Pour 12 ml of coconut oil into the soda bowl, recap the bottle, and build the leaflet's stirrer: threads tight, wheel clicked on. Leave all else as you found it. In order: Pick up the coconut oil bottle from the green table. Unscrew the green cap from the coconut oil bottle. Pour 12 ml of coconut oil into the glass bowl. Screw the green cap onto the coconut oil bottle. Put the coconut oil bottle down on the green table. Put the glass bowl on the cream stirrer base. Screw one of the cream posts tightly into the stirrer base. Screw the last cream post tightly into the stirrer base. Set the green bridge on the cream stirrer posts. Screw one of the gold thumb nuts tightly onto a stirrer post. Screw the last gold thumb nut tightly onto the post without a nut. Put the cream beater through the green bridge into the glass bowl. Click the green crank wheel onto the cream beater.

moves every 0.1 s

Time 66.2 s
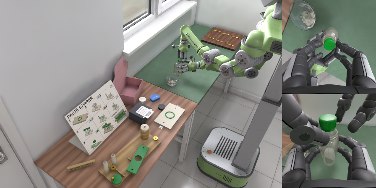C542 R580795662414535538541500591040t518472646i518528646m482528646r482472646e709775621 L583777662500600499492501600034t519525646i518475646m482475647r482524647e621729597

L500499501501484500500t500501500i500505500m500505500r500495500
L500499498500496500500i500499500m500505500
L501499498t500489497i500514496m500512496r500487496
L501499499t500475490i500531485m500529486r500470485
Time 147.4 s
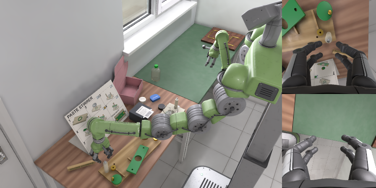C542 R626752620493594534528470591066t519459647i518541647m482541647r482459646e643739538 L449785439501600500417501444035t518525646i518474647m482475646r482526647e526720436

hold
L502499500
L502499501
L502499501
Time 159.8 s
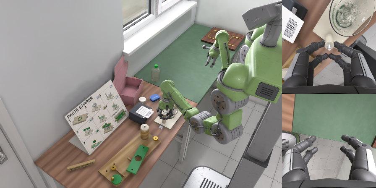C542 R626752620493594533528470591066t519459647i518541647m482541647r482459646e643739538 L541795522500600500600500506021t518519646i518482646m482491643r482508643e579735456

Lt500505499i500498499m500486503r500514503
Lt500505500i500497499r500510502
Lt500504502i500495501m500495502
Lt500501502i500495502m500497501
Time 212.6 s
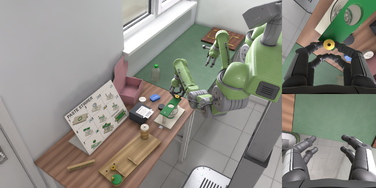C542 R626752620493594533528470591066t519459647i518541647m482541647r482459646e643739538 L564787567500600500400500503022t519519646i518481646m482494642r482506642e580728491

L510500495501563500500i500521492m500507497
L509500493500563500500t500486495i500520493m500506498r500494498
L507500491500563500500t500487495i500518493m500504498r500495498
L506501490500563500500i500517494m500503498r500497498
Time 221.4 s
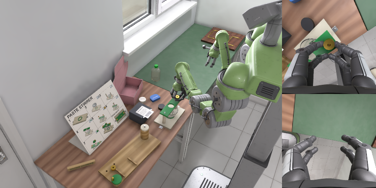C542 R626752620493594533528470591066t519459647i518541647m482541647r482459646e643739538 L565787558500600500599500515023t519519647i518480647m482492643r482506643e581727482

L493499499500544500500t500491497i500511497m500498501r500502501
L496499499501522500500i500510497m500497501r500503501
L499499499501506500500t500492497
Li500509497
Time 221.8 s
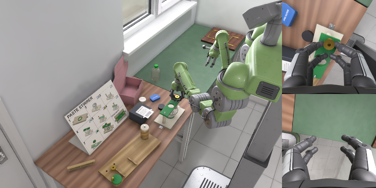C542 R626752620493594533528470591066t519459647i518541647m482541647r482459646e643739538 L563787558501600500597499475023t519519647i518480647m482490644r482508643e581726482

hold
L500499499500500500500t500496499i500505499
Lt500500501i500501500m500501500r500499500
Lt500501500i500499500m500499500r500501500
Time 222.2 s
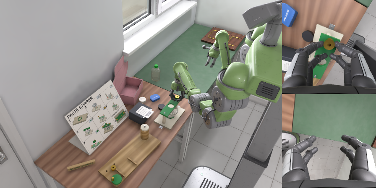C542 R626752620493594533528470591066t519459647i518541647m482541647r482459646e643739538 L563787558500600500597500474025t519520648i518480647m482489644r482509644e581726482

Lt500501500i500498500
Lt500502499i500497500m500497500r500503500
Lt500502499m500497500r500503500
Lt500507499i500493499m500489501r500513501
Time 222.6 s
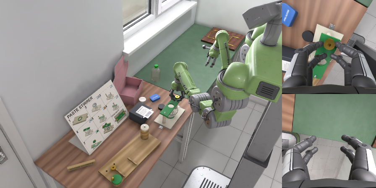C542 R626752620493594533528470591066t519459647i518541647m482541647r482459646e643739538 L563787558500600500597500474029t519522647i518478647m482487644r482510644e581726482

Lt500505499i500495499m500488502r500514502
Lt500503500i500497499m500489502r500513502
Li500499500r500508502
Lm500496501
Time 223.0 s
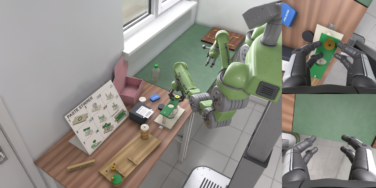C542 R626752620493594533528470591066t519459647i518541647m482541647r482459646e643739538 L563787558500600500597500475038t519527647i518473646m482475646r482525646e581726482

hold
L502500498500487500500
L506500498500465500500
L509499499500447500500
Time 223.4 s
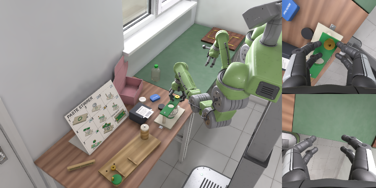C542 R626752620493594533528470591066t519459647i518541647m482541647r482459646e643739538 L564788558500600500600500496039t519527647i518473647m482473646r482526646e581727482

L510499501500440500500
L508499503500437500500
L507499504500437500500
L506499506500437500500
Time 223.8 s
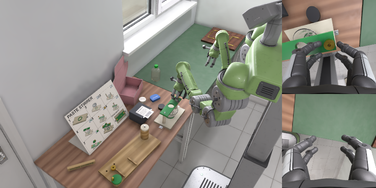C542 R626752620493594533528470591066t519459647i518541647m482541647r482459646e643739538 L568787559500600500567500574039t519527647i518473647m482473646r482527646e582729483

L505499507500437500500
L503499508500437500500
L500499508500437500500
L498499508500437500500
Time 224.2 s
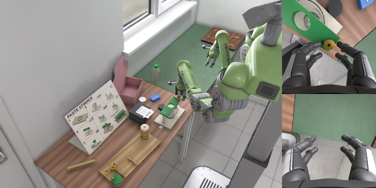C542 R626752620493594533528470591066t519459647i518541647m482541647r482459646e643739538 L569788563500600500485500599039t519527647i518473647m482473646r482527646e582729487

L496499507500437500500
L494499506500437500500
L493499504500437500500
L492499503500437500500
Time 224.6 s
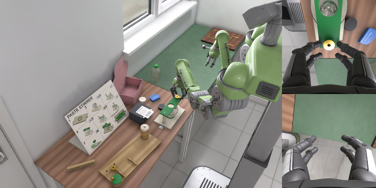C542 R626752620493594533528470591066t519459647i518541647m482541647r482459646e643739538 L566788566500600500414501550039t519527647i518473647m482473646r482527646e581728490

L491499501500437500500
L491499499500437500500
L491499496500437500500
L492499494500437500500
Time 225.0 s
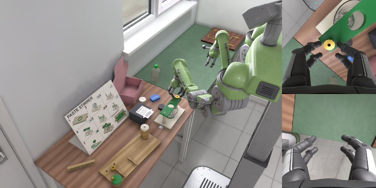C542 R626752620493594533528470591066t519459647i518541647m482541647r482459646e643739538 L563788566501600500407500464039t519527647i518473647m482473646r482527646e579729491

L493499492500437501500
L494499491500437501500
L496500490500437500500
L498500490500437500500
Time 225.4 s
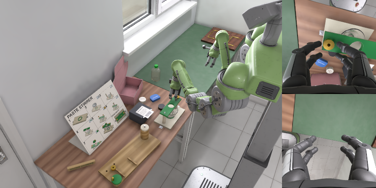C542 R626752620493594533528470591066t519459647i518541647m482541647r482459646e643739538 L560788563500600500470500405039t519527647i518473647m482473646r482527646e579731488

L500499489500437500500
L502499489500438500500t500494500i500506500m500505500r500495500
L504499490500439500500t500489500i500511500m500510500r500490500
L504499493500453500500t500491498i500513497m500513497r500487497
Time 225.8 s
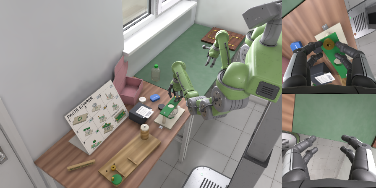C542 R626752620493594533528470591066t519459647i518541647m482541647r482459646e643739538 L561787560500600500554500416029t519522647i518477647m482477647r482523647e579735485

L503499496500476500500t500498500i500501500m500501500r500499500
L501500498500493500500i500499500m500502501r500498501
Lt500488496i500517494m500512496r500488496
L499499500500513500500t500474488i500535483m500532484r500468484
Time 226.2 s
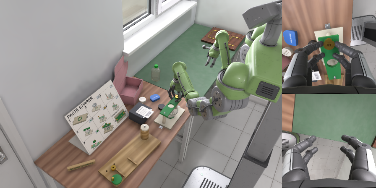C542 R626752620493594533528470591066t519459647i518541647m482541647r482459646e643739538 L561788559500600500571500430027t519521647i518478647m482481646r482519646e579735485

L497499503500536500500t500466481i500545472m500541472r500459472
L497499506500554500500t500471485i500540477m500526484r500474484
L498499508501561500500t500474488i500537481m500521489r500479489
L500498509501562500500t500477489i500534483m500518491r500482491
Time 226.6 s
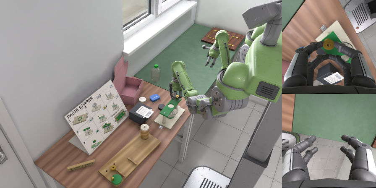C542 R626752620493594533528470591066t519459647i518541647m482541647r482459646e643739538 L560788561500600500514500401021t519518646i518481646m482495641r482505641e579733487

L502498508500563500500t500478491i500532485m500516492r500484492
L504499508500563500500t500480492i500529487m500514493r500486493
L506499507500563500500t500481493i500527489m500512494r500488494
L508499505500563500500t500482493i500525490m500510495r500490495
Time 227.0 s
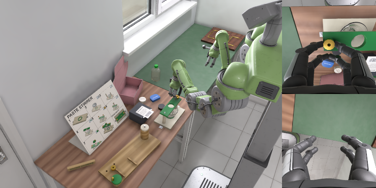C542 R626752620493594533528470591066t519459647i518541647m482541647r482459646e643739538 L561788565500600500441500420022t519519646i518481646m482495642r482505642e579730490

L509499503500563500500t499484494i500523491m500508496r500492496
L510499501500563499500t499485494i500520492m500506497r500494497
L510499499500563499500t500487495i500519493m500504498r500496498
L510499497501562500500i500517494m500503499r500497499
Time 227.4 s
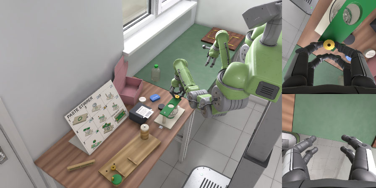C542 R626752620493594533528470591066t519459647i518541647m482541647r482459646e643739538 L565788567500600499400501507023t518519647i518480646m482494642r482506642e580728491

L510499495501563500500t500488496
L508499492500563500500r500497499
L507499491500563500500m500503499
L505499490500563500500i500516495r500498499
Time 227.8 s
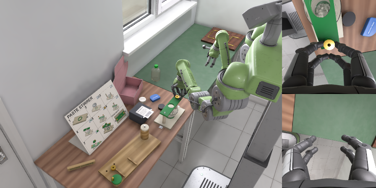C542 R626752620493594533528470591066t519459647i518541647m482541647r482459646e643739538 L568788565500600500443500582023t518519647i518480646m482493643r482506643e582729489

L503499489500563500500t500488496i500515495m500502499
L501500489500563500500t500489496m500501499r500499499
L499500489500563500500i500514495
L497499489500563500500r500499500
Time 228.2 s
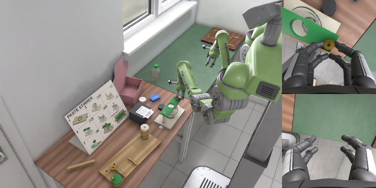C542 R626752620493594533528470591066t519459647i518541647m482541647r482459646e643739538 L569788561500600500529500596023t518519647i518480647m482493642r482507642e583729485

L495499490500563500500
L493499492500563500500t500488496i500516495m500503499r500497499
L492499494500563500500i500516494
L491500495500562500500
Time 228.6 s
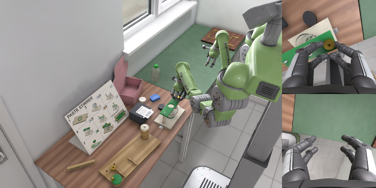C542 R626752620493594533528470591066t519459647i518541647m482541647r482459646e643739538 L567788558500600500588500548023t518519647i518480647m482493642r482507643e582728482

L491499497500561500500i500515495r500498499
L493499499500547500500t500489496m500502500
L496499499500525500500i500514495m500501500r500499499
hold
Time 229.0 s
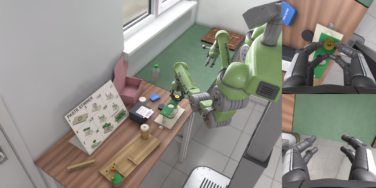C542 R626752620493594533528470591066t519459647i518541647m482541647r482459646e643739538 L563788558500600499597499475023t518519647i518480647m482493643r482507643e581726483

Lm500501500r500499500
Lt500490497i500513496r500499500
Lt500495498i500507498m500501500
Lt499500500i500501500m500500499r500500499
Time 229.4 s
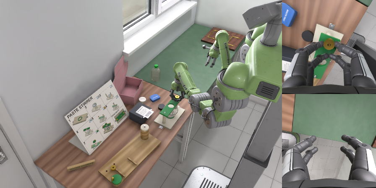C542 R626752620493594533528470591066t519459647i518541647m482541647r482459646e643739538 L563788558500600499597500474023t519519647i518480647m482493643r482507643e581726483

Lt500501500i500499500m500499500r500501500
Lt500501500i500498500m500498500r500502500
Lt500502499i500498499m500497500r500503500
Lt500502499i500497499m500496500r500503500
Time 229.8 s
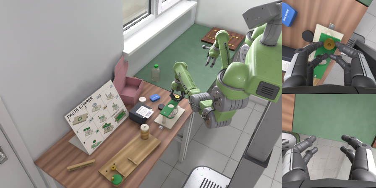C542 R626752620493594533528470591066t519459647i518541647m482541647r482459646e643739538 L563788558500600499597500474028t518522647i518478647m482491643r482509643e581726483

Lt500507500i500493500m500486502r500513502
Lt500505500i500495500m500485503r500514503
Lm500487503r500514503
Lm500492502
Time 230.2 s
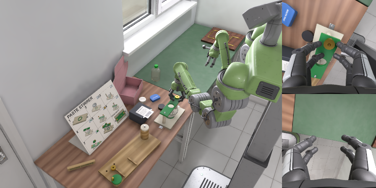C542 R626752620493594533528470591066t519459647i518541647m482541647r482459646e643739538 L563788558500600499597500474038t518527647i518473646m482478645r482522645e581726483

Lr500505501
hold
L502500499501488500500
L506500499501465500500m500499500
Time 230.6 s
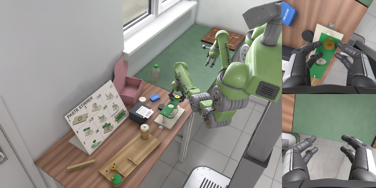C542 R626752620493594533528470591066t519459647i518541647m482541647r482459646e643739538 L563788558500600500597500475039t518527647i518473646m482474646r482526646e581726482

L509499499500447500500
L509499500500439500500
L508499502500438500500
L508499505500437500500
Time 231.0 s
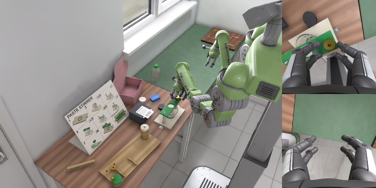C542 R626752620493594533528470591066t519459647i518541647m482541647r482459646e643739538 L567788558500600500583500556039t518527647i518473646m482473646r482526646e582729483

L507499507500437500500
L505499507500437500500
L502499507500437500500
L500499508500437500500
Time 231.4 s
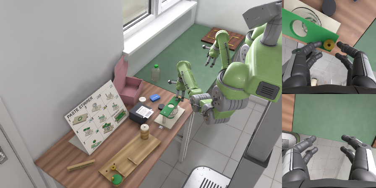C542 R626752620493594533528470591066t519459647i518541647m482541647r482459646e643739538 L569788561500600500519500598039t518527647i518473646m482473646r482526646e583729486

L498499508500437500500
L496499507500437500500
L494499506500437500500
L493499505500437500500
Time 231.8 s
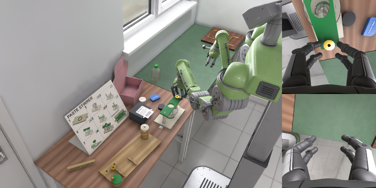C542 R626752620493594533528470591066t519459647i518541647m482541647r482459646e643739538 L567788565500600499427501569039t518527647i518473646m482473646r482526646e581728490

L492499503500437500500
L492499500500437501500
L491499498500437501500
L491499497501437500500
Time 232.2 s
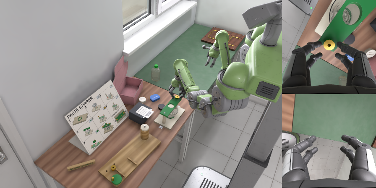C542 R626752620493594533528470591066t519459647i518541647m482541647r482459646e643739538 L564788566500600499401500486039t518527647i518473646m482473646r482526646e580728491

L492499495501437500500
L493499492500437500500
L494499491500437500500
L496500490500437500500
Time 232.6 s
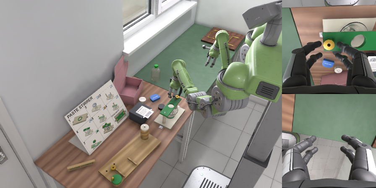C542 R626752620493594533528470591066t519459647i518541647m482541647r482459646e643739538 L561788564500600500449500414039t518527647i518473646m482473646r482526646e579731489

L498500490500437500500
L500499489500438500500
L502499489500438500500t500495500i500505500m500505500r500495500
L504499490500439500500t500489500i500511500m500510500r500490500
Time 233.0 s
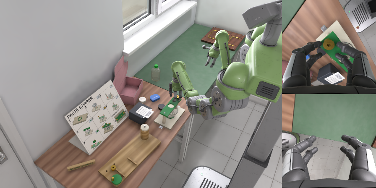C542 R626752620493594533528470591066t519459647i518541647m482541647r482459646e643739538 L560788560500600500534500406037t518527647i518473646m482474646r482526646e579734486

L504499493500453500500t500495499i500506499m500507499r500494499
L502499496500476500500t500484494i500523491m500523491r500477491
L501500498500493500500t500473486i500538479m500537479r500463479
Lt500466481i500546470m500542471r500458472
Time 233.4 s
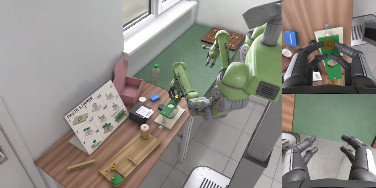C542 R626752620493594533528470591066t519459647i518541647m482541647r482459646e643739538 L561788559500600500571500429024t518520646i518480645m482489643r482511643e579735484

L499499500500512500500i500545471m500530480r500471480
L497498502500532500500t500466481i500546471m500530480r500470480
L497498505500549500500
L497498507500558500500i500546470m500530479
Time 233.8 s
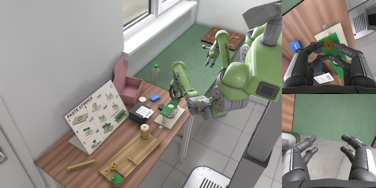C542 R626752620493594533528470591066t519459647i518541647m482541647r482459646e643739538 L560788560500600500548500412021t518518645i518481645m482495640r482505640e579734486

L499498508501562500500r500470479
L501499508501563499500
L504498508500564500500
L506498507500563500500
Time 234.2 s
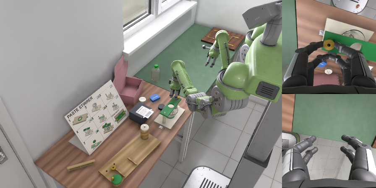C542 R626752620493594533528470591066t519459647i518541647m482541647r482459646e643739538 L560788564500600500453500412021t518518645i518481645m482495640r482505640e579731489

L508498505500563500500
L509499504500563500500
L510498502500563500500
L510498499500563500500
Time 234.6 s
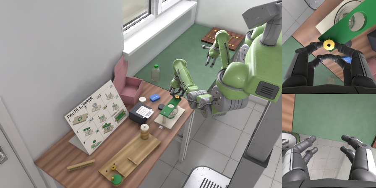C542 R626752620493594533528470591066t519459647i518541647m482541647r482459646e643739538 L563788567500600500402500481021t518518645i518481645m482495640r482505640e580728491

L510499497500563500500
L510499495500563500500
L509498493500563500500
L507498491500563500500
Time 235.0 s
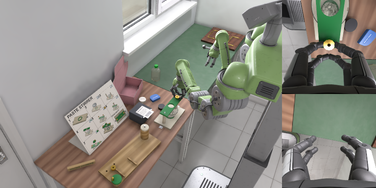C542 R626752620493594533528470591066t519459647i518541647m482541647r482459646e643739538 L567788566500600500424500565021t518518645i518481645m482495640r482505640e582729489

L505498490500563500500
L504499489500563500500
L502499488500563500500
L499498488500562500500
